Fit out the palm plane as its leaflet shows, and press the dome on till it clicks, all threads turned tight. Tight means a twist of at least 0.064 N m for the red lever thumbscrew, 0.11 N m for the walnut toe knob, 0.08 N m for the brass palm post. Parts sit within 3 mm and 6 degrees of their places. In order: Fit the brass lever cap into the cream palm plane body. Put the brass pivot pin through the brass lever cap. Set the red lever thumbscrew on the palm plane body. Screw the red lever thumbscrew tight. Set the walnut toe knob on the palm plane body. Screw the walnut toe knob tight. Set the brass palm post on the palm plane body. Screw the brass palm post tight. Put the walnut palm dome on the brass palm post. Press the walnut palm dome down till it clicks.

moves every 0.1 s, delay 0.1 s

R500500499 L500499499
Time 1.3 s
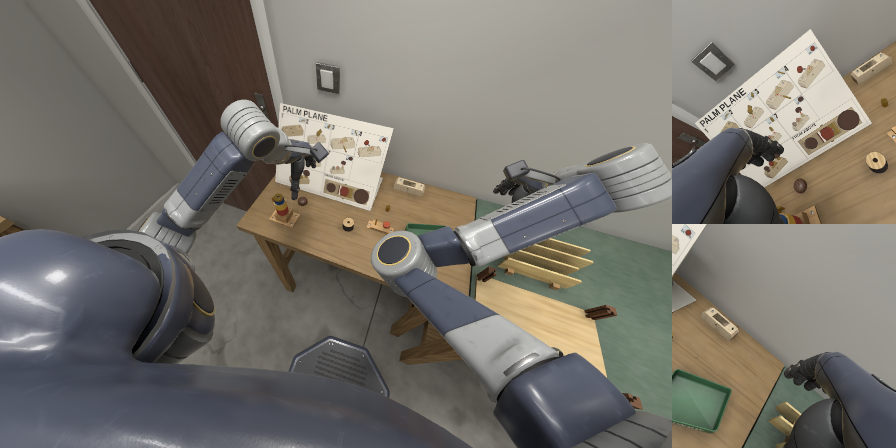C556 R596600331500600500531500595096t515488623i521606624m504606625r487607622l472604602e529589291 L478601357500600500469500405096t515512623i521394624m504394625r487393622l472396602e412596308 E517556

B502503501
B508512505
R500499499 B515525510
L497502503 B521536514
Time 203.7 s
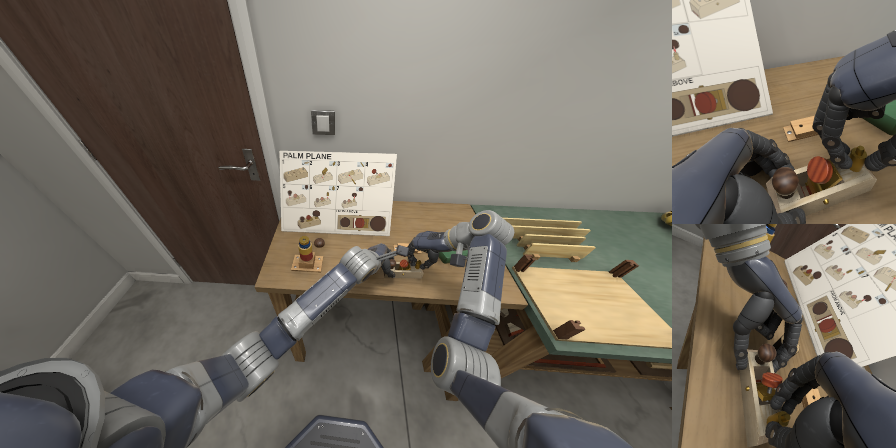C543 R564637357500600500419500558012t516533624i524559625m507560626r490540564l479539558e559617281 L543645358553585499496501400032t516477624i524430625m506430625r490457556l478458551e455623284 E506543

R499499499500522500500t500511497i499498499m499497498r500501498l500501498e487510489
R499500499500543500500r500500497
R498499499500552500500i500497499m500495498r500500497
R499499499500554500500t501509497i500497499m500494497r500500497l501501498
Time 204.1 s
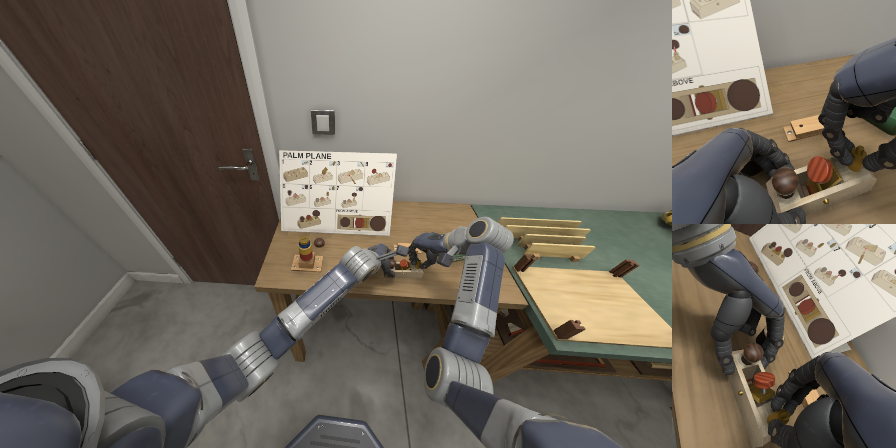C543 R564637357500600499459501591008t515536623i523558624m506561625r490540562l479540556e552623273 L543645358553585499496501400032t516477624i524430625m506430625r490457556l478458551e455623285 E506543

R499499500500554500500m500493497l501501498
R499499500500555500500r500501497l500501498
R499499499500555499500r500501497l500500498
R500499499500554499500l500500498
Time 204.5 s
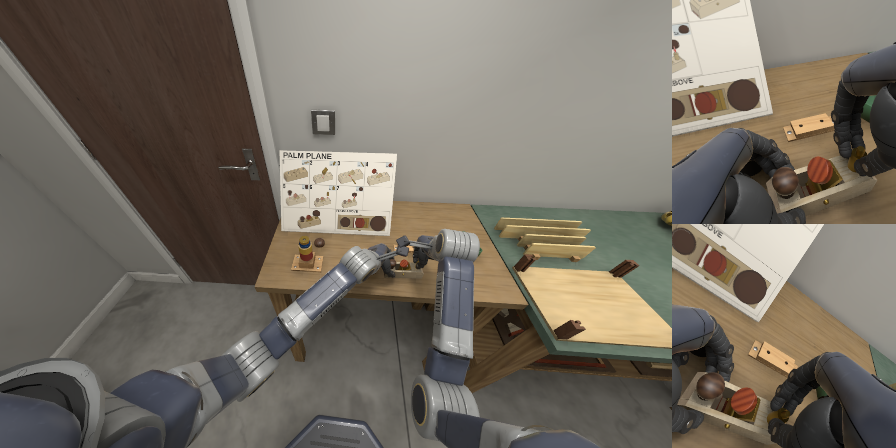C543 R564637357499600499540501592007t516537623i523557624m506561625r490541558l479541553e545626267 L544645358553585499496501400032t516477624i524430625m507430625r490457556l478458551e455623285 E506543

R500499500500554499500i499497499r500501498l500501498
R500498500500550499500t500506498i499498499m500495498
R500498499500531499500t500502500i500499500m500499500r500500501l500500501
R500498499500507499500t500499500i500501500m500501500
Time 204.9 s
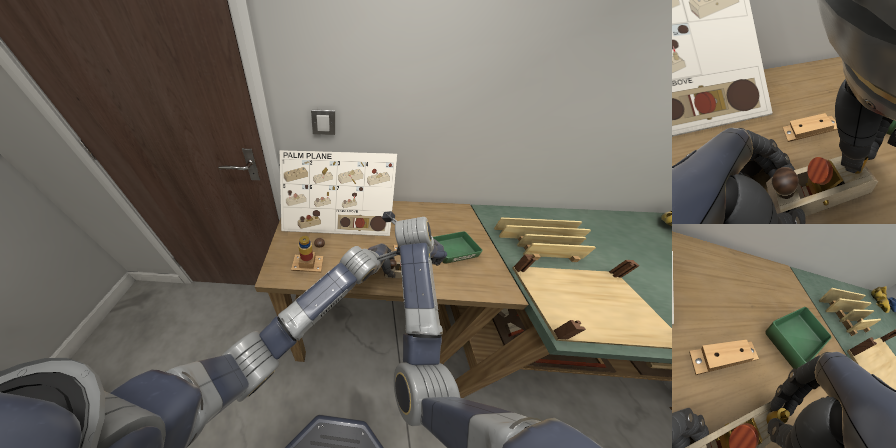C543 R564637357500600500588500547009t516536624i523558624m506561625r490542557l478542552e539621273 L544645358553585498496501400032t516477624i524430625m507430625r490457556l478458551e456623284 E506543

R500499498500479500500t500499500i500501500m500502500
R501500498500456500500i500501500
R500499499500447500500
R500499499500446500500m500499500
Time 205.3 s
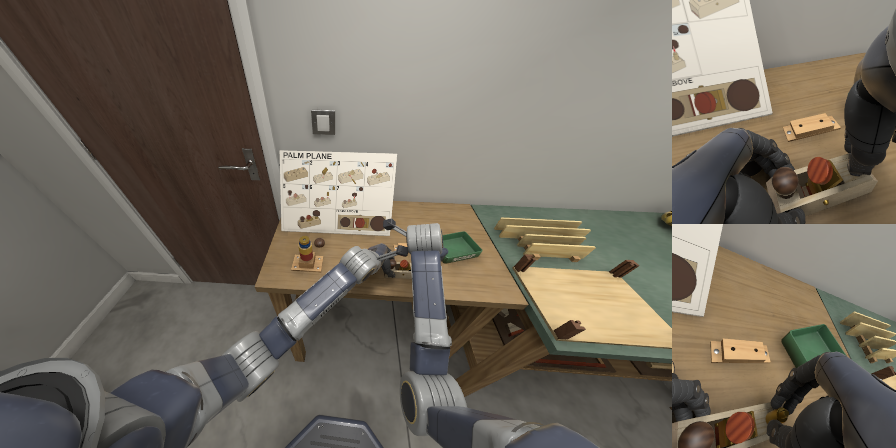C543 R564637357500600499553501585012t516535624i524560625m506563625r490542558l478541553e543625268 L544645358553585499496501400032t516477624i524430625m507430625r490457556l478458551e455623285 E506543

R500499499501446501500
R500499500501445501500
R500499500501445501500
R499499500501445501500e517486526
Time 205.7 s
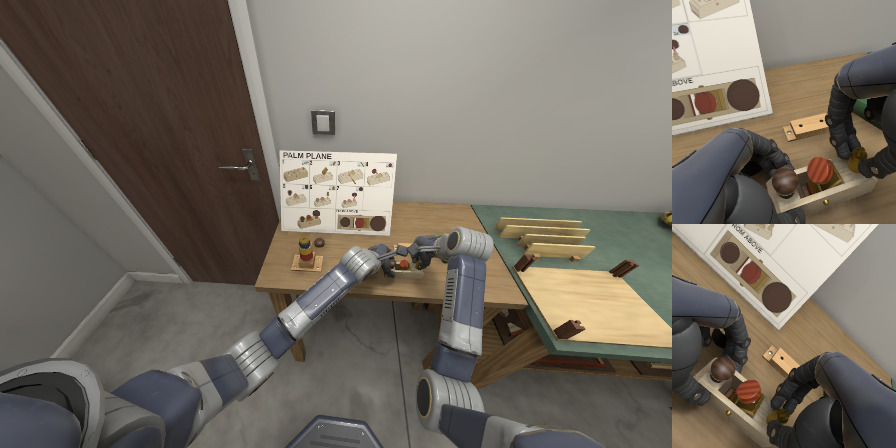C543 R564637357500600498474502596011t517535624i524559624m506562625r490542558l478541553e551624271 L544645359553585499496501400032t516477624i524430625m507430625r490457556l478458551e455623285 E506543

R500498500501446501500
R500498500501449501500t498497501i500499501m500496501r500499508l501498507
R500498500501468501500t499501500i500501501m500499500
R499498499501493501500t499506498i500499499m500497498r500499504l501499503
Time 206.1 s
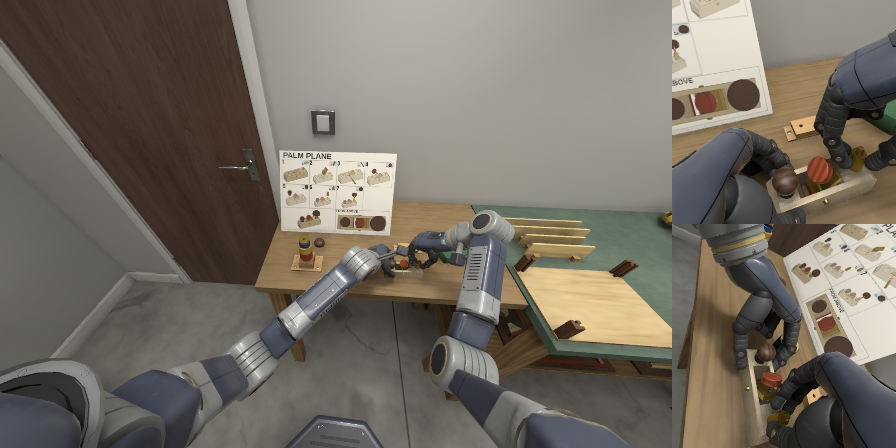C543 R564637357500600499419501558012t516533624i524559625m506560626r490540564l479539558e559617282 L543645358553585499496501400032t516477624i524430625m506430625r490457556l478458551e455623285 E506543

R499499499501521500500t500511497i499497499m500497498r500500497l500500497
R499499499500543500500i499497499m500497498r500500497l501500497
R498499499500552500500t501510497i499497499m500495498r500500497l501500498
R499499500500554500500i500497499m500493498r500500497l500501498
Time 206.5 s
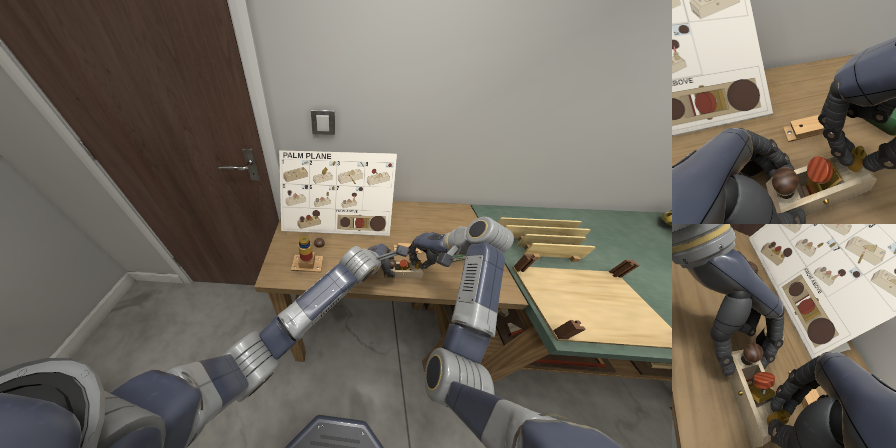C543 R564637356500600499460501591008t515536623i523558624m506561625r490540562l479539556e552623273 L543645358553585499496501400032t516477624i524430625m506430625r490457556l478458551e455623285 E506543

R499499500500554500500t501509497l500500498
R499499499500554499500i500497499m499493497r500500497l500500498
R500499499500554499500r500501497l500501498e480500497
R500499499500554500500m499493497l500501498
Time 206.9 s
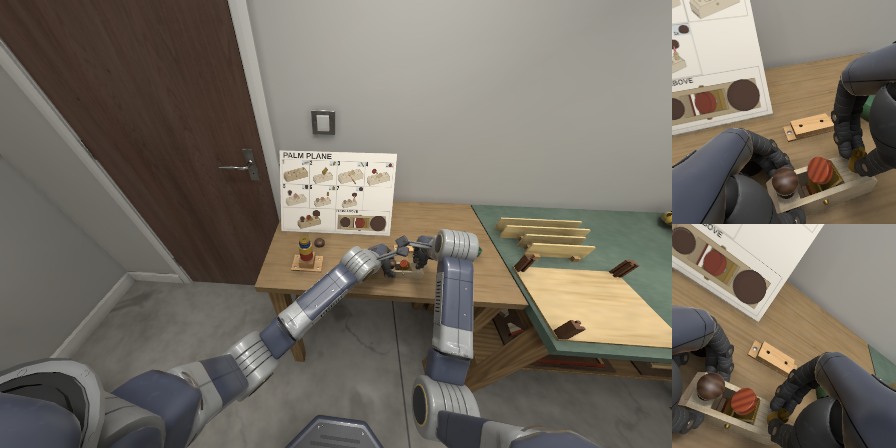C543 R564637357499600499540501592007t516537623i523557624m506561625r490540558l479540553e544626267 L544645358553585499496501400032t516477624i524430625m507430625r490457556l478458551e455623285 E506543

R500499499500554500500
R500499499500550499500i499497499r499501499l500501499
R500498499500531499500
R500498499500511499500
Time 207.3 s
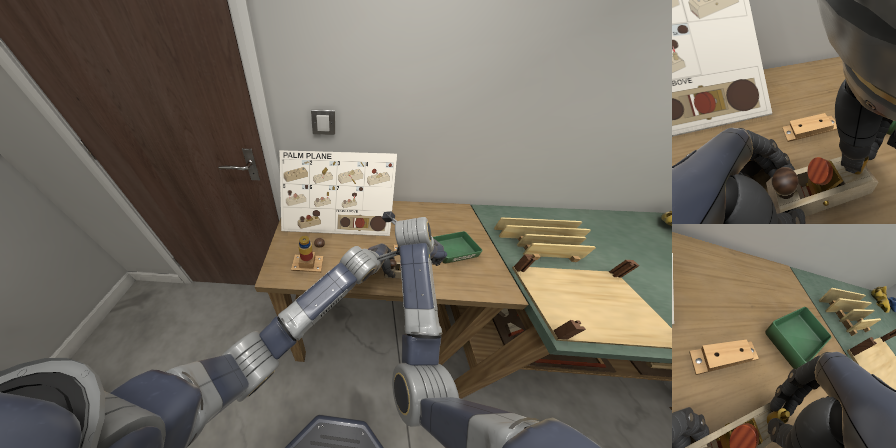C543 R564637357499600500588500547007t516537623i523557624m506561625r490542557l478541552e538621273 L544645358553585498496501400032t515477624i524431625m507430625r490457556l478458551e456623285 E506543

Rt500507498r500501499l500500499
Rt500506499i500498500m500494498
R500499499t500505499m500496499
Rt500502499i500499499m500499499
R500499499500496500500t500500499i500501500m500501500r500499501l500500501
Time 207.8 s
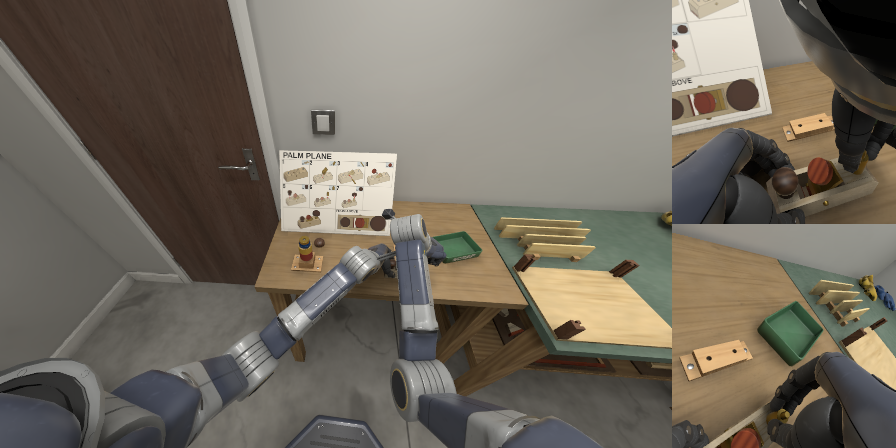C543 R564637357500600500589500546008t516536624i524557625m506561625r490543556l478541551e538621274 L544645358553585498496501400032t515477624i524431625m507430625r490457556l478458551e455623285 E506543

R500500499500477500500t500499500i500502500m500502500
R500500499500457500500t500499500
R500499498500448500500
R500499499500446500500m500499500
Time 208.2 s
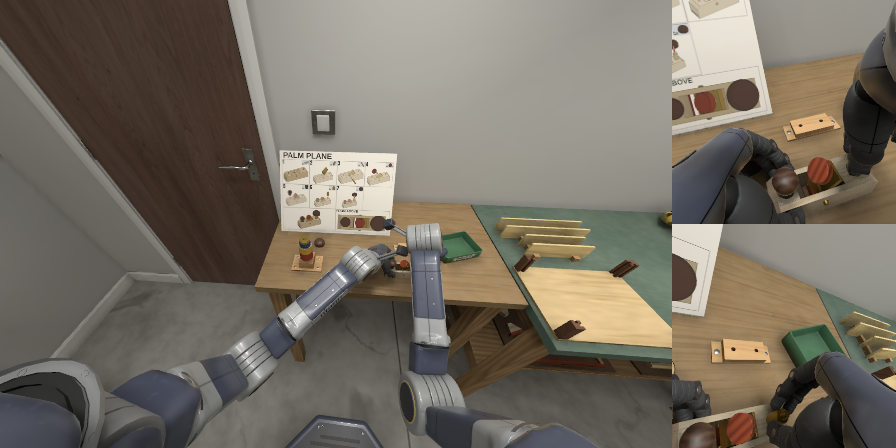C543 R564637357500600499553501585012t516534624i524559625m506563625r490542557l478541552e543625268 L544645358553585498496501400032t515477624i524430625m507430625r490457556l478458551e455623285 E506543

R500499500501445501500
R500499500501445501500
R500499499501446500500
R500499499501446500500
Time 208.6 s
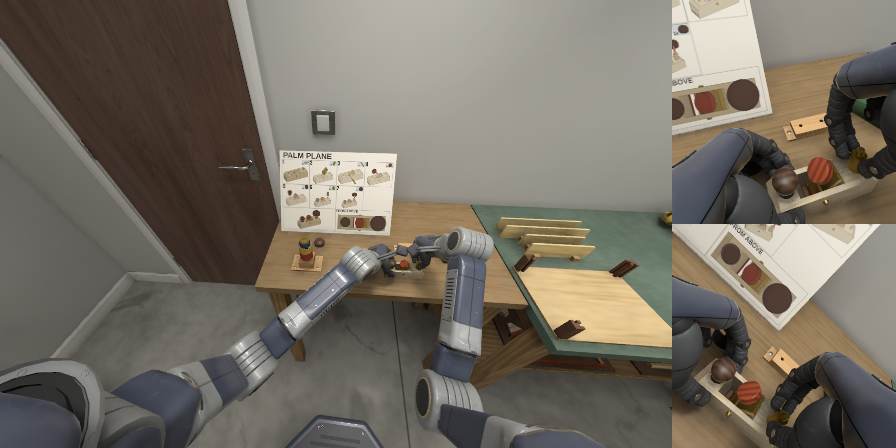C543 R564637357501600499473501596012t517534624i524559625m506562625r490542557l478541552e551624271 L544645358553585499496501400032t516477624i524430625m507430625r490457556l478458551e455623285 E506543

R500499500500446501500
R500498500500449501500t498498501i500499501m500496500r500499509l501498508
R501498499501469501500t498502499i500501500m500498499
R501498499501493501500t499507498i500498499m500497498r500500505l501499504
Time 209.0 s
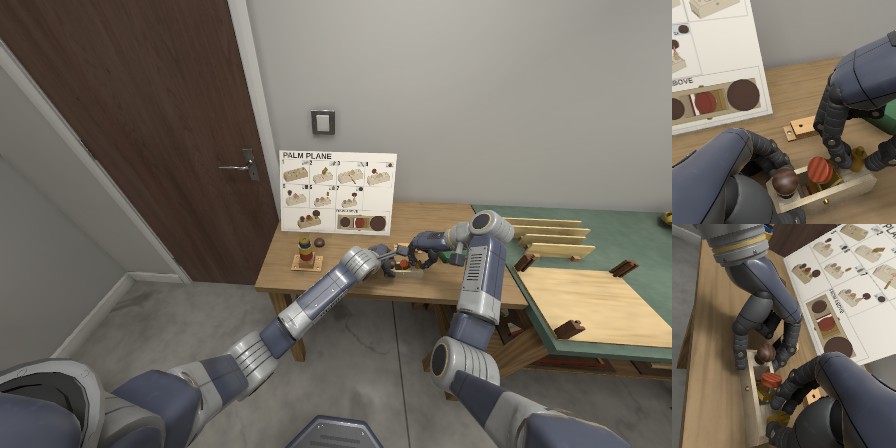C543 R564637357500600500419500559012t516533624i524559625m506560625r490540564l478539558e559617281 L543645358553585499496501400032t516477624i524431625m506430625r490457556l478458551e455623284 E506543

R500499498500521500500t500511497i499497499m500496498r500500497l501500498e488508489
R499499499500543500500t500507498i500498499m500496498r500500497
R499499499500552500500m500495498r500500497l501500498
R499499499500554500500t501507498i500498499m500494498r500500497l500500498 Lt502467489
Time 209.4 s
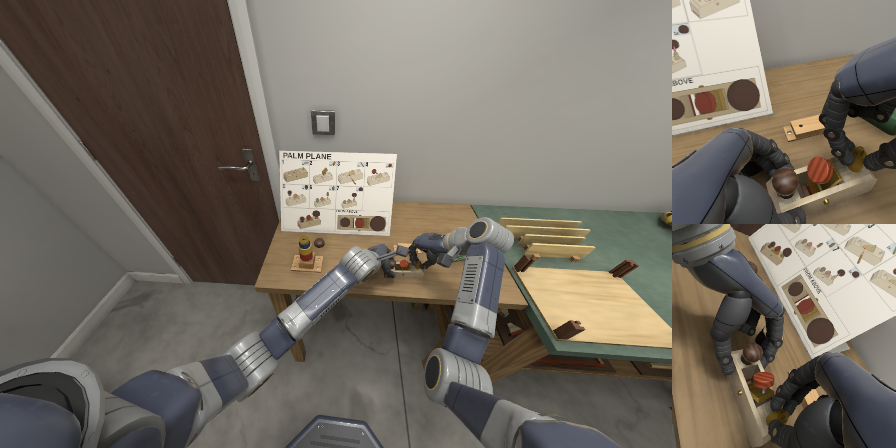C543 R564637356500600499460501591009t515536623i524558624m506561625r490540562l479539556e552623273 L544645358553585499496501400032t516477624i524430625m506430625r490457556l478458551e455623285 E506543

R499499499500554500500t501508497i499497499m499493497l500500498
R500499499500554500500r500501497l500500498
R500499500500554500500t502509497i499497499r500501497l500501498
R500499500500554499500m500493497l500501498
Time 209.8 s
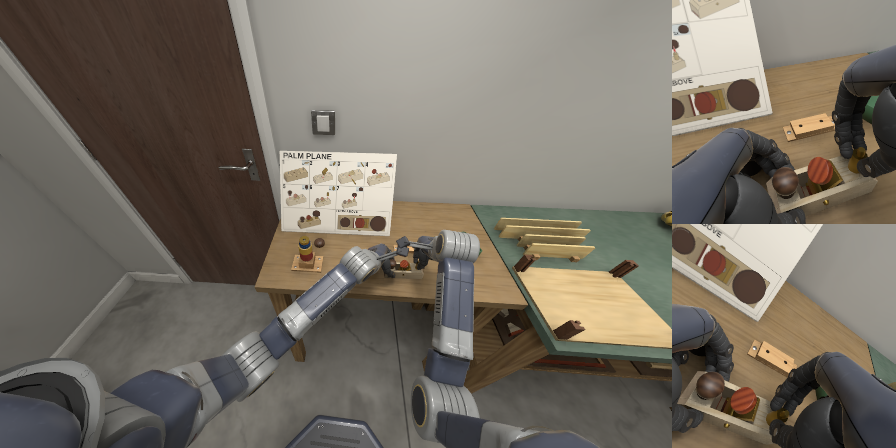C543 R564637356499600499539501592008t514536623i523557624m506561625r490541558l479540553e545626267 L544645358553585499496501400032t516477624i524430625m507430625r490457556l478458551e455623285 E506543

R501499499500554499500t503505499i500499500m500494498r500501498
R501499499500551499500t502503499m500496499
R501499499500532499500t501501500i499500500m500499500r500500501
R500499499500507499500t500500499i499500500m500501500l500500501
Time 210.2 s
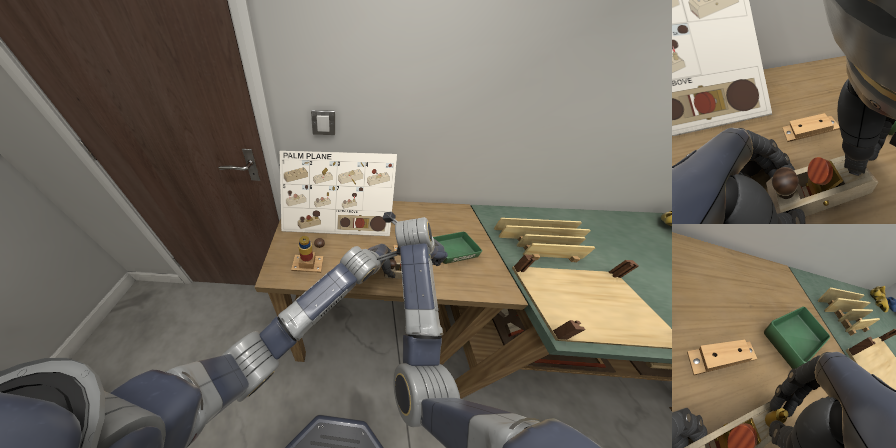C543 R564637356500600500588500547009t514535623i524558624m506560625r490542557l478541552e538621273 L544645358553585498496501400032t515477624i524431625m507430625r490457556l478458551e456623285 E506543

R500500499499478500500i500501500m500502500
R500500499499456500500
R500499498500447500500
R500499499501449500500t501496502i500502501m500496501r500499508l501498507
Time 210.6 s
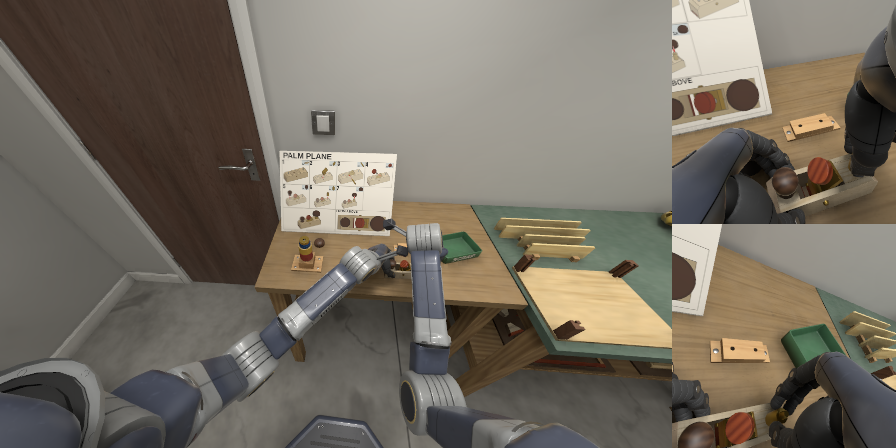C543 R564637356500600499553501585011t514534623i524559625m506562625r490541558l478541553e543625268 L544645358553585498496501400032t515477624i524431625m507430625r490457556l478458551e455623285 E506543

R501499500501469500500t501499501i500501500m500499500
R501499501501493501500t502505499i499498499m500497498r500500504l500500504
R499499501501521501500t502513496i499493498m500495497r500500497l500501498
R499499500500543500500r500500497l501500497
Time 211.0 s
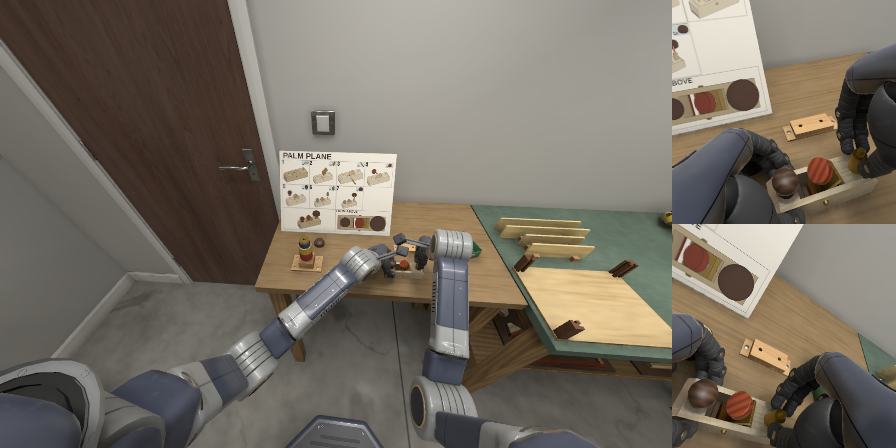C543 R564638357499600499541501591009t515535623i523559624m506559624r491541563l479540558e544626267 L544645358553585498496501400032t515477624i524431625m506430625r490457556l478458551e455623285 E506543

R499499500500552499500r499500497l501501497
R499498500500550499500r499500497l501501498
R499498499501531499500t504509498i499496499l500500498
R500498499500511499500t506509498r500501497l500500498
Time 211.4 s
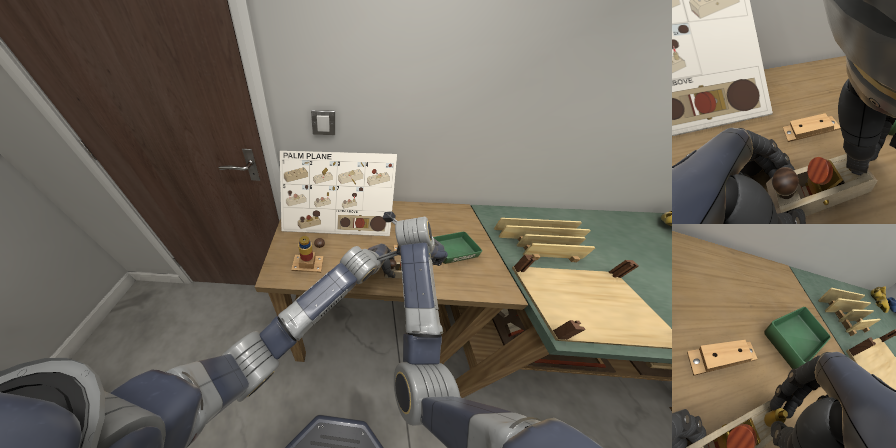C543 R564637357500600500588500547007t512536623i524558625m506559624r490540560l479540555e539621273 L544645358553585498496501400032t516477624i524431625m506430625r490457556l478458551e456623284 E506543

R500498499500502500500m500496498l500500498
Rr500501498l500501498
R500499499t505507498m500497499
Rt502502500i500499500m500499500r500500501l500500501
Rt500499500i500501500m500501500
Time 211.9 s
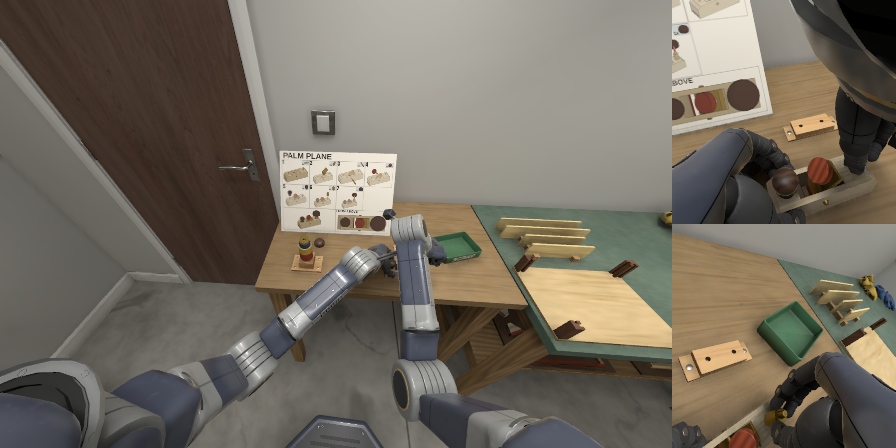C543 R564637357500600500589500546009t512535624i524558625m506559625r490541558l478540553e538621274 L544645358553585499496501400032t515477624i524431625m506430625r490457556l478458551e455623285 E506543

Rt500498500i500502500m500502500
R500500499500496500500t500497500i500503500m500504500
R499500499499478500500t500497500i500503500
R499500499499460500500m500502500
R499500499500453500500t502498500i500503500m500501500r500500502l501499502
